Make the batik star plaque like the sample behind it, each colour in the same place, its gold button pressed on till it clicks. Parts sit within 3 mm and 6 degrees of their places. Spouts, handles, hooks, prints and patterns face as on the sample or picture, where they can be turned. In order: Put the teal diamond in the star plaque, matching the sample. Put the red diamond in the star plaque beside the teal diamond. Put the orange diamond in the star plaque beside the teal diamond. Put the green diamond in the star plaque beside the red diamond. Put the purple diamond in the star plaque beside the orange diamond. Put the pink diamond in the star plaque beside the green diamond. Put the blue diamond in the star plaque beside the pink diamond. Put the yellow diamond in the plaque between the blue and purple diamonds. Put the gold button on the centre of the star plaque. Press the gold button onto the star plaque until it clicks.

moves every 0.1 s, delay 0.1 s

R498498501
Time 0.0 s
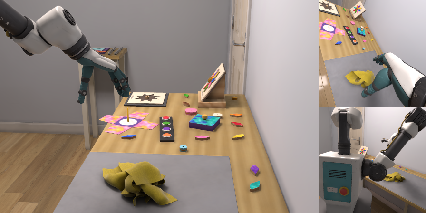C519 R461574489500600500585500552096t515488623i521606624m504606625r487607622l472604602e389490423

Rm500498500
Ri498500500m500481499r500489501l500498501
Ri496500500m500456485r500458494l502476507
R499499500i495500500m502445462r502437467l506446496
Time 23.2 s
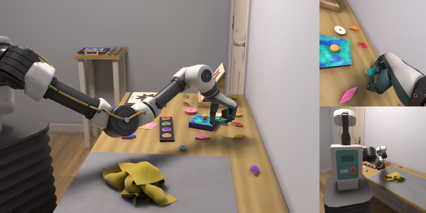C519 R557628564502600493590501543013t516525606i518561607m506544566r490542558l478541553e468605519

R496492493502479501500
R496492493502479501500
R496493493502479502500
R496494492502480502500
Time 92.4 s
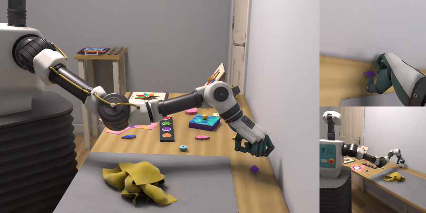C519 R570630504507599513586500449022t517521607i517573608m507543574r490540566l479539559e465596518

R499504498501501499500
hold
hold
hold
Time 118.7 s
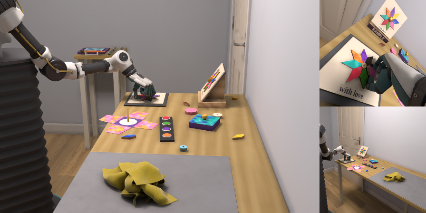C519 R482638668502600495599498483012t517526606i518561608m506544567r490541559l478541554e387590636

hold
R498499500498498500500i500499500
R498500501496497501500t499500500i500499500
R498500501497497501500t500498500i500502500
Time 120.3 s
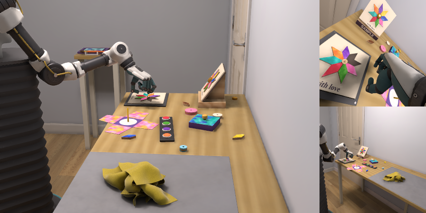C519 R481626652498600492597500477022t517521606i517573607m506543574r490541565l478540558e386593628

R499485443500512500500l501499501
R499486444500512500500
R497488444501513500500
R496491443501513499500
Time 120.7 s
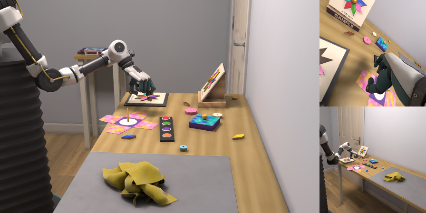C519 R481621630497600494592500462022t517521606i517573607m506543574r490540566l479539560e388596611

R494494442501514499500
R493497442501514499500
R491499442501514500500
R490503443501513500500
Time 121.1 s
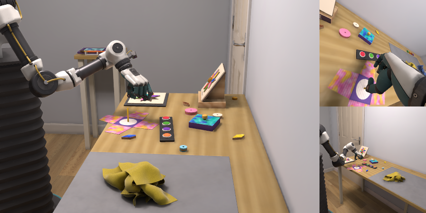C519 R479619607498600497584500445022t517521606i517573607m506543574r490540566l479539560e389594589

R488506444501513499500
R487509445501513499500
R487511446500513499500
R489512453500511499500
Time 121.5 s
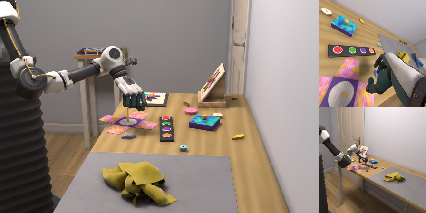C519 R475622584498600499572500431022t517521606i517573607m506543574r490540566l479539560e386585564

R490514461501509499500
R493514473501507499500
R495513483500505500500
R497510492
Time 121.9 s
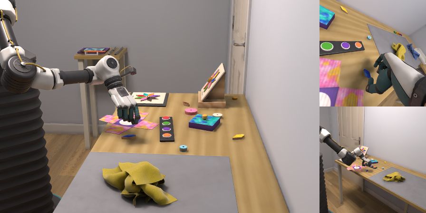C519 R471628568500600500563500422022t517521606i517573607m506543574r490540566l479539560e384573548

R498506497
hold
hold
hold
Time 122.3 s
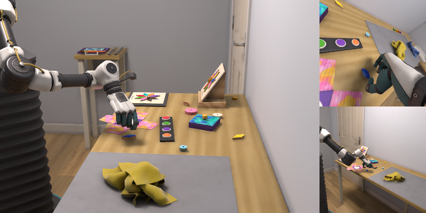C519 R470631566499600500561500421022t517521606i517573607m506543574r490540566l479539560e383574548

hold
hold
R501499502
hold
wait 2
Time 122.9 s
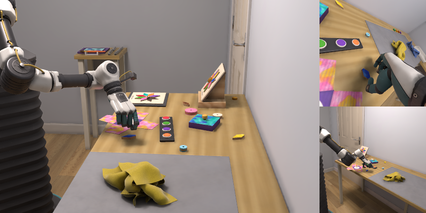C519 R470632566499600500561500421022t517521606i517573607m506543574r490540566l479539560e383574549

R500512501500501499500
R501524502
R500526502
R500517502
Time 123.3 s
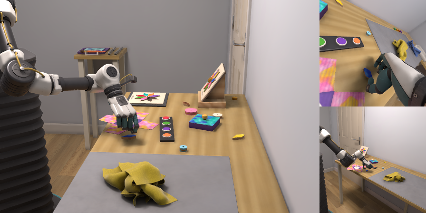C519 R471636566500600500560500420022t517521606i517573607m506543574r490540566l479539560e382579552

R500509501
R499505501
hold
hold
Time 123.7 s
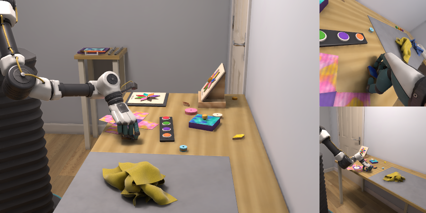C519 R471642566500600500560500420022t517521606i517573607m506543574r490540566l479539560e380583556

hold
Rt500505500i500495500
hold
hold
Ri501495500
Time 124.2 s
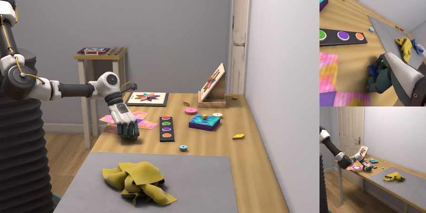C519 R471642566500600500560500420017t517524606i517569607m506543574r490540566l479539560e380583556

Rt501501500
Rt501502500i501495500
Rt500503500i500495500
Rt500499500i499500500
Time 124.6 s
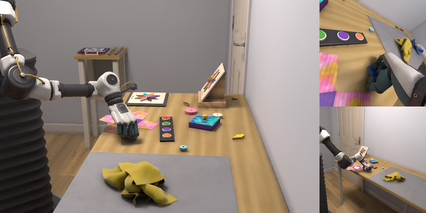C519 R471642566500600500560500420012t517527606i518564608m506543574r490540566l479539560e380583556

Rt500502499i500498499r500500499l500500499
Rt500505498i501496498m500500497r500500497l500500497
Rt500506498i501495498l501500497
Ri501495497m500500497r500500497
R500496500t500506498i501493497m500500497r500500497l501501497
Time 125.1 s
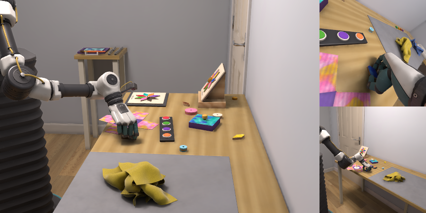C519 R471642566500600500560500420011t517528606i518564608m506544571r490540564l479539557e380583556

R500492501m500500497
R499485503501499500500m500500497r500500497l500500498
R498478507501497499500m500500497r500500497l500500498
R496473517501492499500
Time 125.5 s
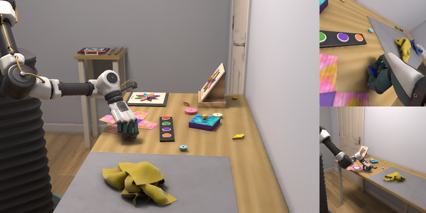C519 R471640566500600500561500420010t517529607i518564608m507544568r490540560l479540554e381581555

R494471530502487498500m500500497r500501498l500501498
R493471541502483498500
R492474545503481498500
R493478546503480498500m500501498r499501499l500501499
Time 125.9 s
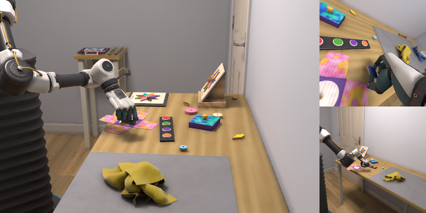C519 R469629576502600502572500431010t517529607i518564608m507544565r490541558l479540552e380577549

R493481547503480498500
R494483545503482498500
R495484542503484499500r500501499l500501499
R497488534503487499500
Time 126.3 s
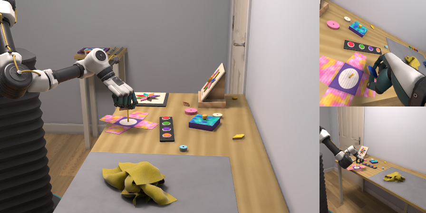C519 R466621594504600507588500452011t517529607i518564608m507545563r490541557l478541551e378581553

R498491527503490499500
R498493519502494499500
R499495512501496500500
R499497507
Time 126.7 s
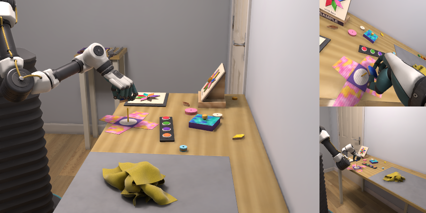C519 R465618606504599511594500465011t517529607i518564608m507545563r490542556l478542551e377586560

hold
hold
hold
B500498502
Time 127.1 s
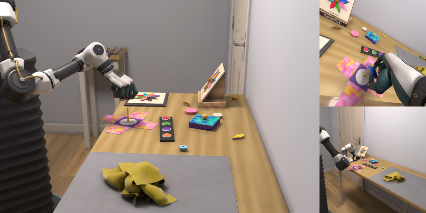C519 R465617607503599511594500467011t517529607i518564608m507545563r490542556l478542551e377587561

B499493508
B499486518
B499478527
B498471536
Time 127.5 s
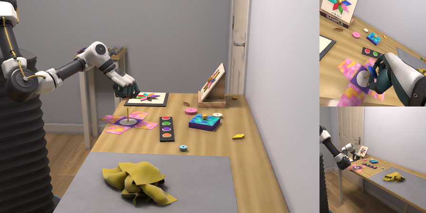C519 R468617609503599511595500470011t517529607i518564608m507545563r490542556l478542551e381587559

B498465543
B498460549
B498456554
B498454557
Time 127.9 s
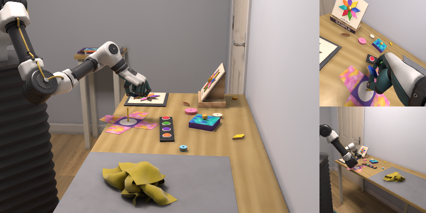C519 R479617615502599512599500483011t517529607i518564608m507545563r490542556l478542551e398587555

B498453559
B498453559
B498454557
B498457554
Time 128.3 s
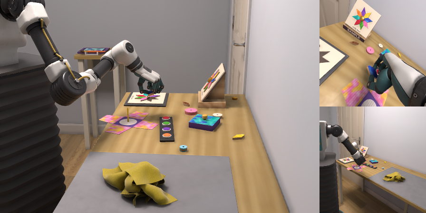C519 R494617626499599512600501502011t517529607i518564608m507545563r490542556l478542551e428587553

B498461550
B499465544
B499471536
B499479526
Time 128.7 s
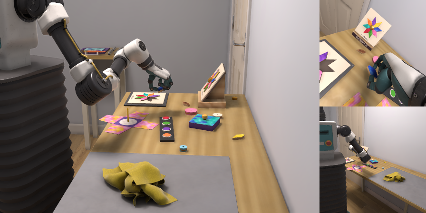C519 R502617636498599512599501514011t517529607i518564608m507545563r490542556l478542551e443587554

R498498502 B498486518
B499493508
hold
hold
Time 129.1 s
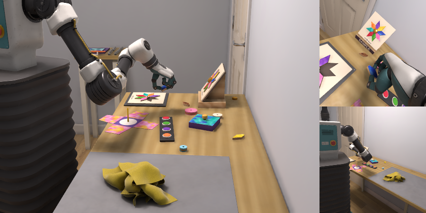C519 R504617639497599512598501519011t517529607i518564608m507545563r490542556l478542551e451588556

hold
hold
R497502507501497500500
R491504516502493500500
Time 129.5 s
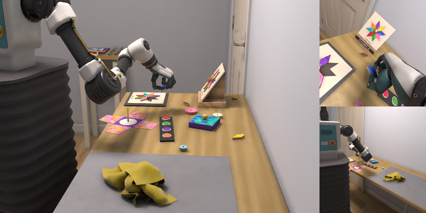C519 R504617639497599511598500519011t517529607i518564608m507545563r490542556l478542551e451587555

R485507528502489500500
R482509535502486500500
R480510539503484501500
R480510538503483501500
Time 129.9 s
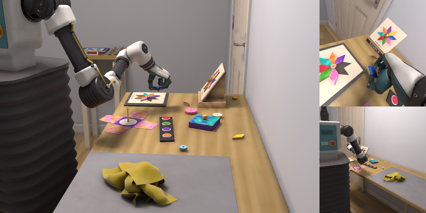C519 R499621650495599514594500534011t517529607i518564608m507545563r490542556l478542551e444594564

R480512538503483502500
R481515537503484501500
R484519531503487501500
R488522523503490501500
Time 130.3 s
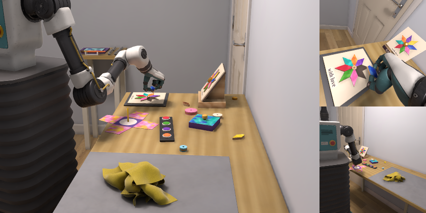C519 R491627665490598516584500554011t517529607i518564608m507545563r490542556l478542551e436599576

R493520513
R496516506501498500500
R498511502500499500500
R498506500
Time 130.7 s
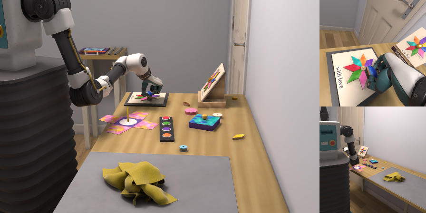C519 R489635670488598517580500560011t517529607i518564608m507545563r490542556l478542551e431601581

R499502500
hold
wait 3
R499498500
hold
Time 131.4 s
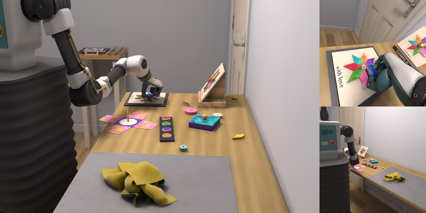C519 R489636670487598517580500560011t517529607i518564608m507545563r490542556l478542551e431601581

R498498499
hold
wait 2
R499501500500501499500
R498503500499502498500
